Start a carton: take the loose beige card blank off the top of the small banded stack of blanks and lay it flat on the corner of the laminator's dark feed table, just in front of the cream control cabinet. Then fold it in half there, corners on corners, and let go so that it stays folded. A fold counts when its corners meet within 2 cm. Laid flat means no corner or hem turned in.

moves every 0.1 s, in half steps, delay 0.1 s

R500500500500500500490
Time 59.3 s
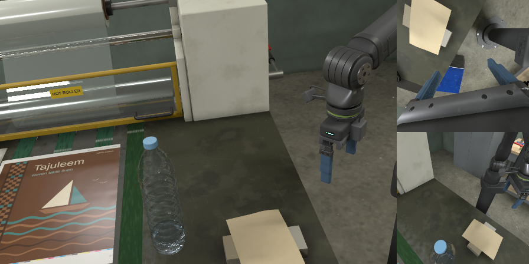C533 R561658444500600500564500577110

R480504518496494503500
R448508544489486509479
R428514561484482512500
R421518566480480514480
R423520565478478513500
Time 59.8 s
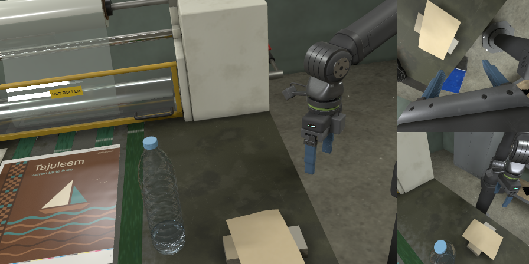C533 R550660453494599491556511582079

R426522561478476513489
R428528559478474513500
R432532556476476513490
R439532551476476511500
R444534543477474509492
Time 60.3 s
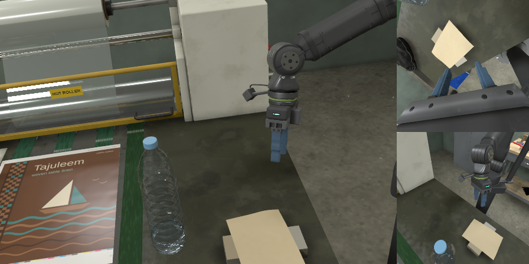C533 R531667469488594467534535587057

R449540538475474509500
R458542529475476509493
R465546524475476507500
R469548520473474505494
R474552515473474503500
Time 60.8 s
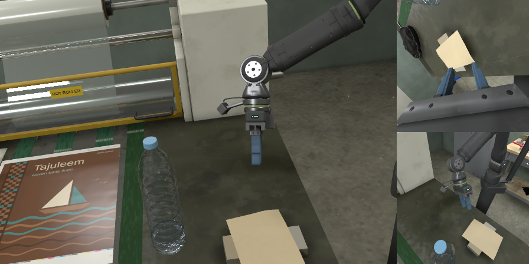C533 R518679477494581442509558581036

R479556509474474501500
R484556502474474501500
R488560498474474499500
R496558483476478499500
R503550464482484498500
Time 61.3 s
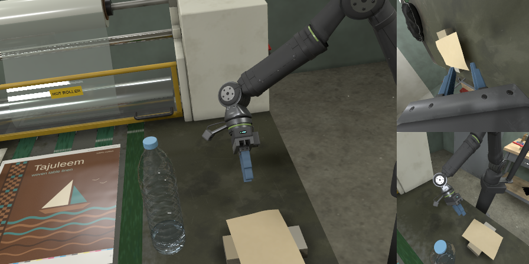C533 R514693478508567426493574566036

R505534464490490499500
R502516482496496499500
hold
hold
R501504496
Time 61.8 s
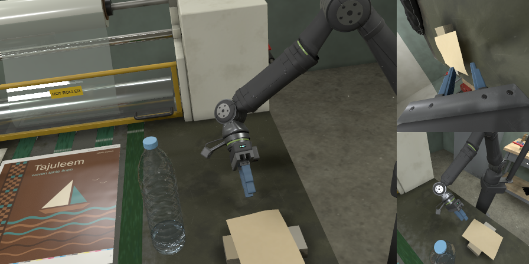C533 R515699473513561422490579561036

R496524471
R493542447500502500500
R498540437
R505524444500500500464
R506510456
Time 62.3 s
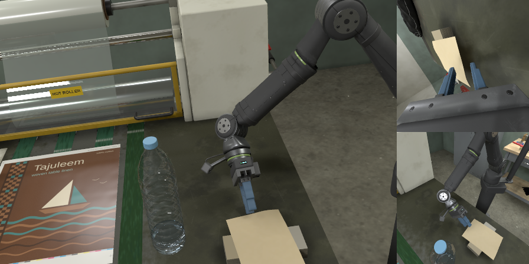C533 R515707461513561422490579561036

R504502470
R504498486
R501494494
R500492500
R500492500
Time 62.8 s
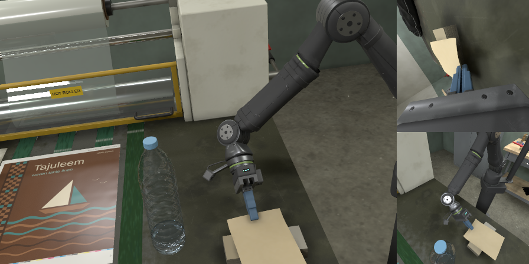C533 R515706457513561422490579561002

R500490500
R500488500
R500486500
R499480504500502500500
R495458522500506500500
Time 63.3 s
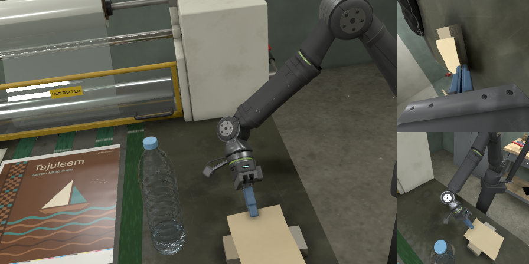C533 R515703457513562422490579561002

R492434543500510500500
R491424557500514500500
R490426563500518500500
R489430573502524500500
R487430583504530501500
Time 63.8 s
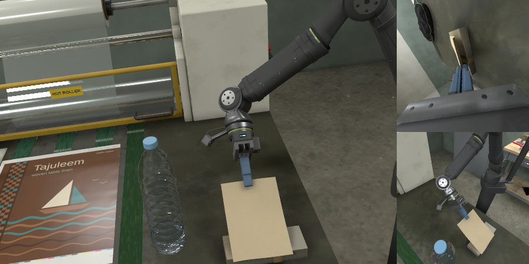C533 R513686470503562421497579562002

R487438585504536499500
R488450577504536499500
R492472549504522501500
R497490520502508500500
hold
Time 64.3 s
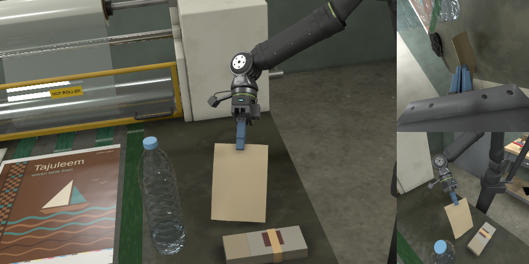C533 R510673488483564425514577563002

hold
hold
hold
hold
hold
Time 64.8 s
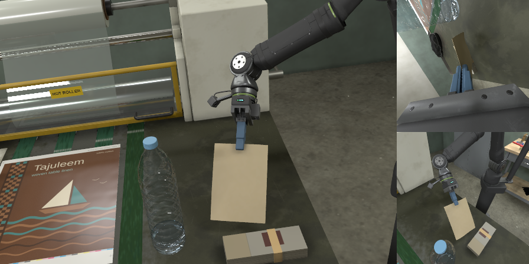C533 R510673488483564425514577563002

hold
hold
hold
hold
R488500543500514500500
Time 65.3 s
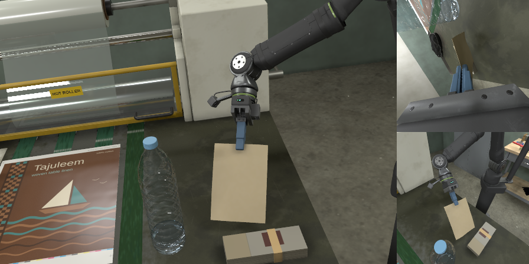C533 R510673488483564425514577563002

R479500586500528500500
R476500608500534500500
R476502606500534500500
R478502606500534500500
R480504606500536500500
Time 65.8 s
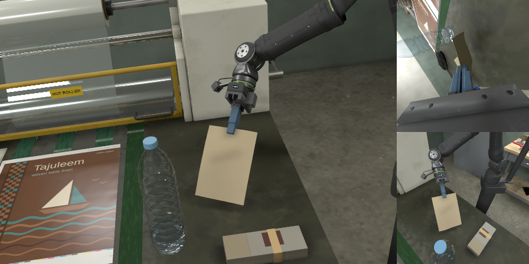C533 R505674514463564432531577556002

R487504603500536500500
R491506598500536500500
R498508591502538500500
R508512582502538500500
R519518569500538500500
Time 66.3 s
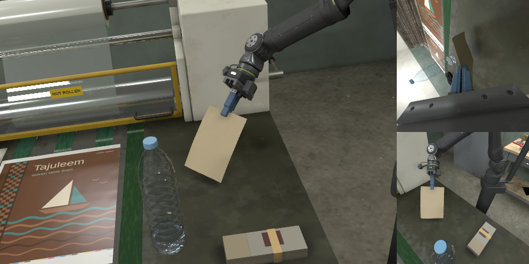C533 R503675537445564447546577544002

R529528554500538500500
R534552535500532498500
R536576521500528498500
R531588512500520500500
R529588508502512500500
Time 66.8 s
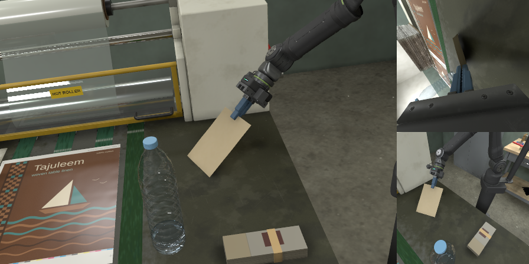C533 R511691548431564465557577528002

R523578509
R519568509500502500500
R515564508
R514560504500500500514
R508540503
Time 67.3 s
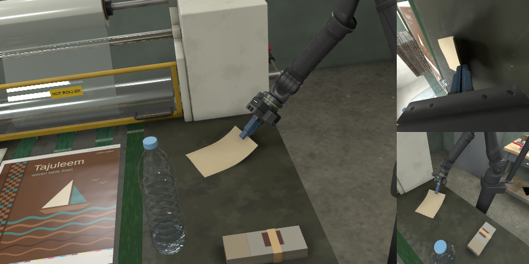C533 R516708550430564467558577527002

R504518502
R504504502
R506500503
R511504506
R515502506501500496500
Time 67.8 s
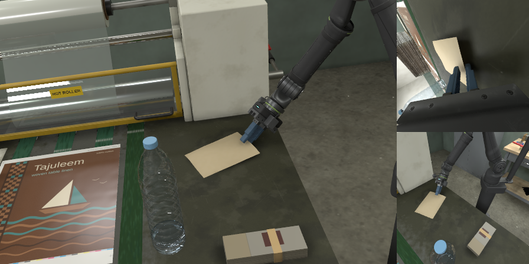C533 R517711551430564467557577527015

R523500509506500483500
R527496510514500470500
R519490507517500464500
R506484503517500464510
R494480499517500464500
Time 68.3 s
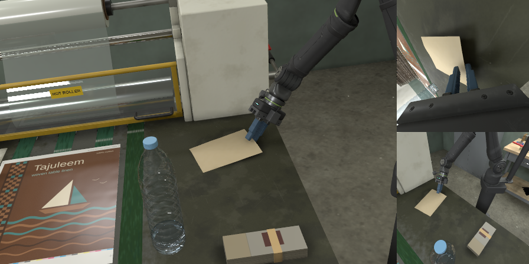C533 R522710552448582475574558535016

R485478494517500464522
R479482491519500464500
R471484488519500464533
R464488485517500462500
R454490480517500462511
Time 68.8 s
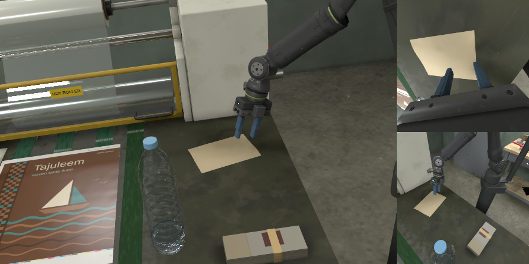C533 R515705549478597489587525542049

R443494474519500464500
R441496472516502468500
R462498483511502479500
R487500494
hold
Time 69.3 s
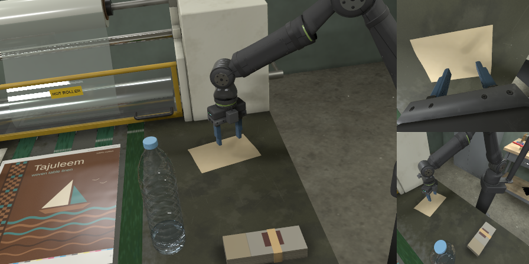C533 R505704545500600500591500542060

hold
R502520512500510500500
R503538523500520500500
R504548519498516500500
R501542506
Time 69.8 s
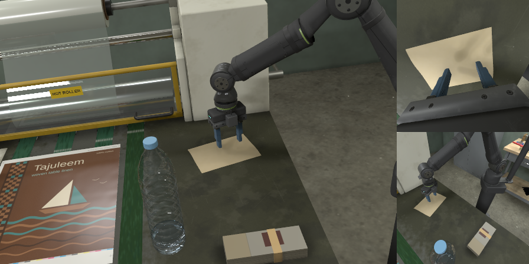C533 R505710547500600500594500534060

R500534502
R500522500
R500516500
R502520500500500500490
R502522500500500500490
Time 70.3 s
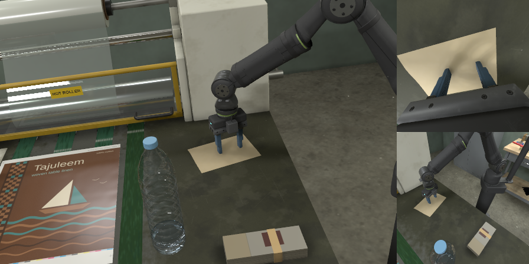C533 R505715548500600500594500533060

R502526500500500500490
R502526500500500500490
R502526498500500500490
hold
R502526498500500500497
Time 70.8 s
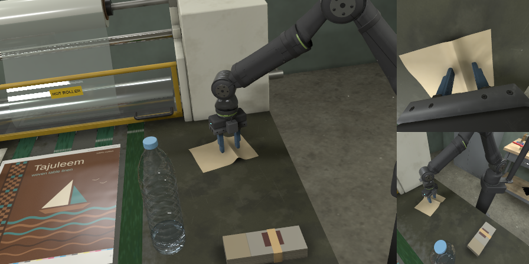C533 R505715548500600500594500533043

hold
hold
hold
hold
R502516498500500500515
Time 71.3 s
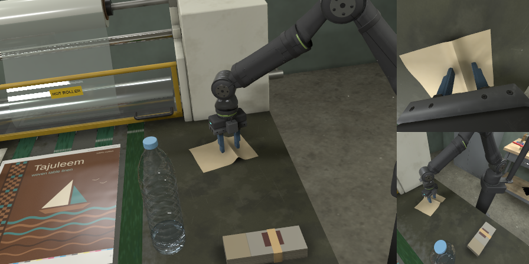C533 R505715548500600500594500533041

R502504498500500500519
R502494498
R502482500
R500464500
R498448500
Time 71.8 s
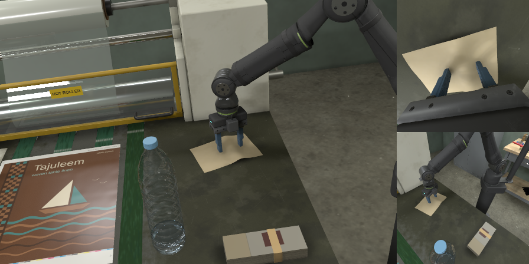C533 R505712548500600500594500533060

R494438497
R484438496
R457452486
R436472478
R452490482
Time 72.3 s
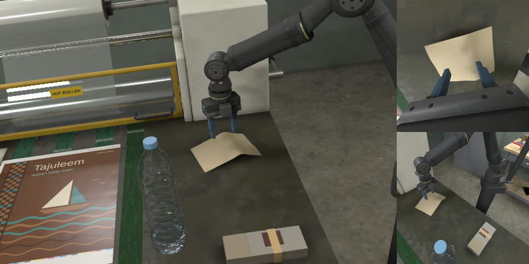C533 R499698546500600500594500533060

R481496493
hold
hold
R500524500
R498548500500498500500
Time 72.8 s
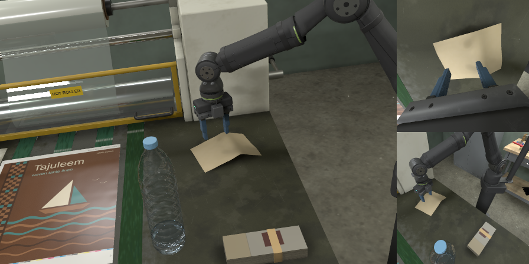C533 R495697544500600500594500533060

R500556500
R500550498
R500546500
R500544500
R500532500
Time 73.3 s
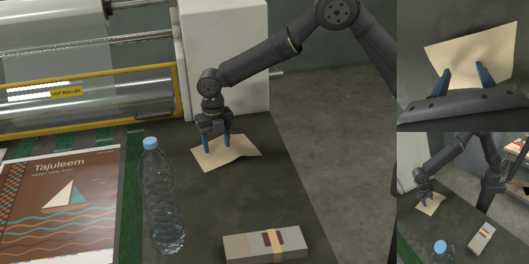C533 R495712544500600500594500534060

R500524500
R500516500
R500516500500500500490
R502520500500500500490
R502522500500500500490
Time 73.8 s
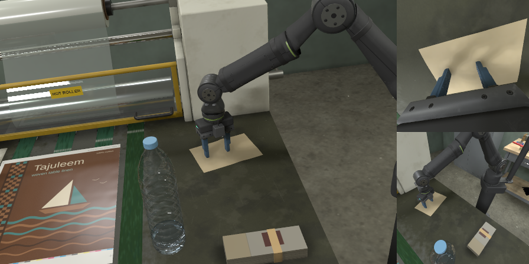C533 R495715544500600500594500534051

R502522500500500500490
hold
R502522498500500500497
hold
hold
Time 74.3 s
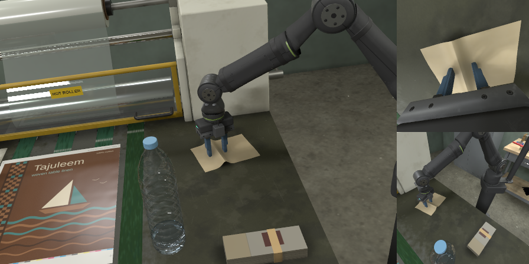C533 R495715544500600500594500534041

hold
hold
R502514498498500500515
R502504498498500500519
R502494500500500500500
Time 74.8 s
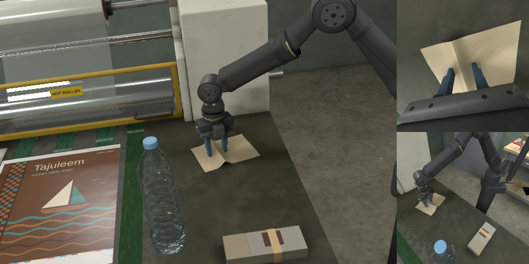C533 R495715544500600500594500534047

R500482500
R500464500
R500448500500500500540
R506440503500500500540
R513438506500500500529
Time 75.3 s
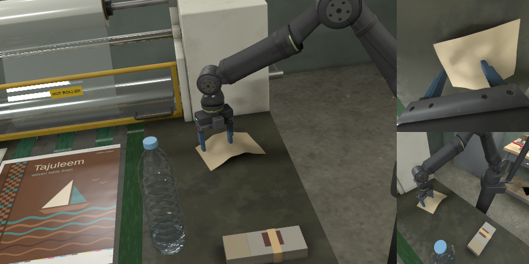C533 R495705544500600500594500534101

R539450513
R558470520
R544486516
hold
hold
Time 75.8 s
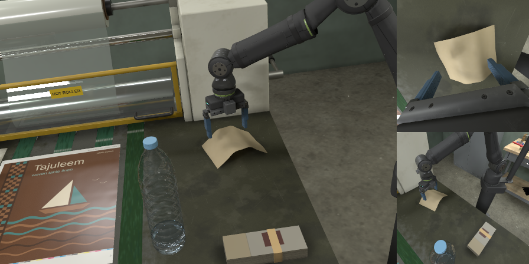C533 R504697547500600500594500534110

hold
hold
hold
R516532500
R529560498500498500500
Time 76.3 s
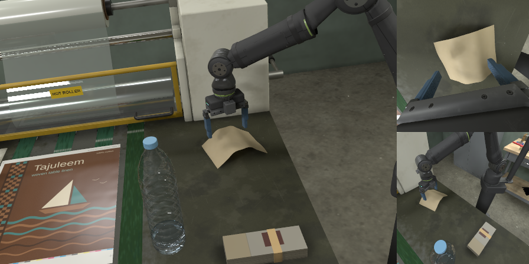C533 R504698547500600500594500534110

R522560499
R508544499500500500474
R502530500
R500516500
R500506500
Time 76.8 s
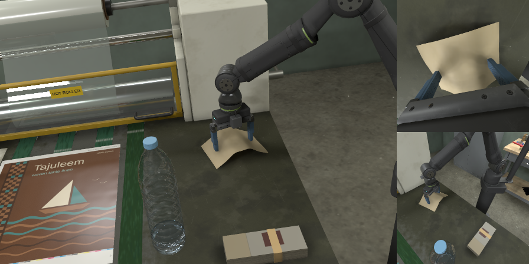C533 R508710547500600500594500535109

hold
R500498500
hold
R500496500
R500494500500500500490
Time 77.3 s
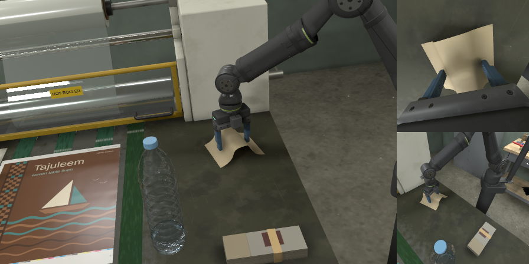C533 R508710547500600500594500535084

R500488500500500500490
R500484500500500500490
R500482500500500500490
R500484500500500500490
R500486500500500500490
